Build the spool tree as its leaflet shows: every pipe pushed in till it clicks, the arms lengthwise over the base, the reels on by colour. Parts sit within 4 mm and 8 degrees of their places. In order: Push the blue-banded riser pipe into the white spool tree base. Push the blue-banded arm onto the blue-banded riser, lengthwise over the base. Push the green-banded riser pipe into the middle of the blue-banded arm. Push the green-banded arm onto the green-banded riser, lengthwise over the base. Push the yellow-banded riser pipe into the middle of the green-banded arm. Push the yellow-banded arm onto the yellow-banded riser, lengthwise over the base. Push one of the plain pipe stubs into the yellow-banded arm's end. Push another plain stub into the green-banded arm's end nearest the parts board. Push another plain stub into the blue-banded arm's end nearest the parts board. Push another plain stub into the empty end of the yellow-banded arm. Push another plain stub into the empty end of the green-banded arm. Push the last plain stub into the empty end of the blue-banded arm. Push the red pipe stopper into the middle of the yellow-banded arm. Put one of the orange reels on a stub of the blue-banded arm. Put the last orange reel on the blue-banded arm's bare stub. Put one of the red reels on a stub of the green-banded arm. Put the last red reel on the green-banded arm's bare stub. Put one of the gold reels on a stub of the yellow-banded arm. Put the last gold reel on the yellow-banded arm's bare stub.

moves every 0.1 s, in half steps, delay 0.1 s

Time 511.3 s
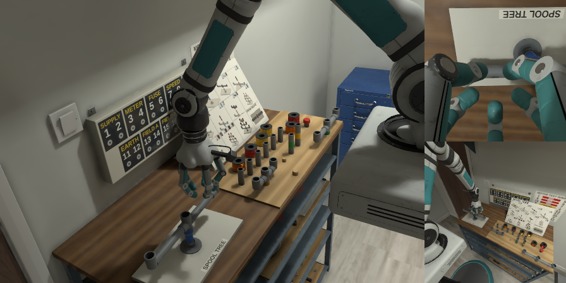C530 R482649456500600497401499489037t500473646i525492647m515522647r485521647l475492647e540505436

R572498586503496500500
R572498586503496500500
R572496586501496499500
R572498586501496499500
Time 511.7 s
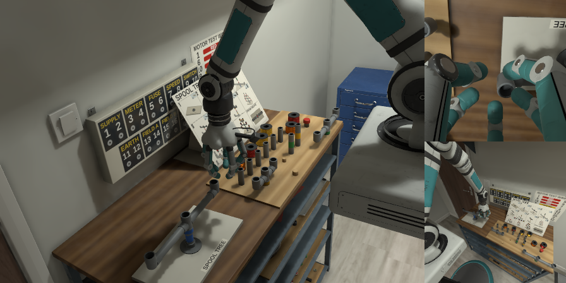C530 R497649475499600497401499486037t500473646i525492647m515522647r485521647l475492647e547503445

R572500586501494499500
R572498586503494500500
R571498584503496500500
R571498584501496499500
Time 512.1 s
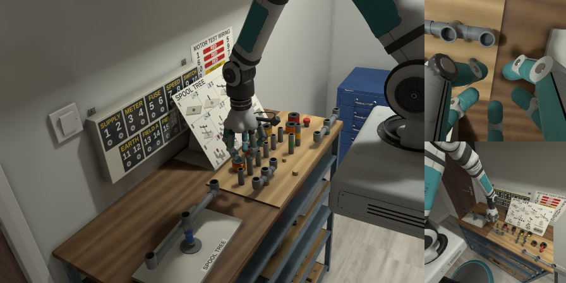C530 R513649494499600498402499482037t500473646i525492647m515522647r485521647l475492647e555502453

R571498587501496499500
R572498586501496499500
R571498584503496500500
R571498584503496500500
